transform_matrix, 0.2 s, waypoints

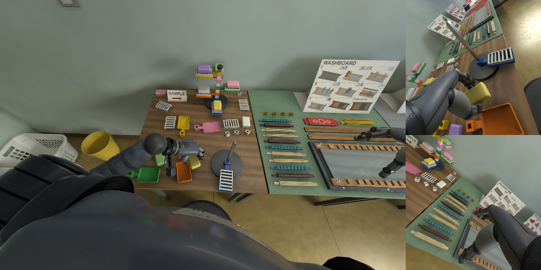R 428 -401 1100, 0 0 -100, 97 25 0, 96, tips 15 -12 123, 21 106 124, 4 106 125, -13 107 122, -28 104 102. L 327 138 889, 0 -4 -100, -65 76 -3, 40, tips 15 -20 124, 24 -76 125, 7 -76 125, -10 -43 56, -22 -41 51. Base. Head 18 57. Camera 116 22 1468, 51 17 -84, 31 -95 0
right matrix: -0.252 0.968 0.003 0.428 0.968 0.252 0.001 -0.401 0.000 0.004 -1.000 1.100; gripper: 0.096; thumb: 0.015 -0.012 0.123; index: 0.021 0.106 0.124; middle: 0.004 0.106 0.125; ring: -0.013 0.107 0.122; little: -0.028 0.104 0.102
left matrix: -0.762 -0.648 -0.004 0.327 -0.647 0.761 -0.043 0.138 0.031 -0.030 -0.999 0.889; gripper: 0.040; thumb: 0.015 -0.020 0.124; index: 0.024 -0.076 0.125; middle: 0.007 -0.076 0.125; ring: -0.010 -0.043 0.056; little: -0.022 -0.041 0.051
base: 0.000 0.000 0.000
head: 0.314 1.001

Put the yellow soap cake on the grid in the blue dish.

right matrix: -0.252 0.968 0.003 0.429 0.968 0.252 0.001 -0.401 0.000 0.003 -1.000 1.100
left matrix: -0.884 -0.468 -0.014 0.303 -0.467 0.884 -0.033 0.084 0.028 -0.023 -0.999 0.896; gripper: 0.026; thumb: 0.017 -0.042 0.119; index: 0.023 -0.063 0.123; middle: 0.006 -0.065 0.122; ring: -0.010 -0.042 0.056; little: -0.021 -0.040 0.052
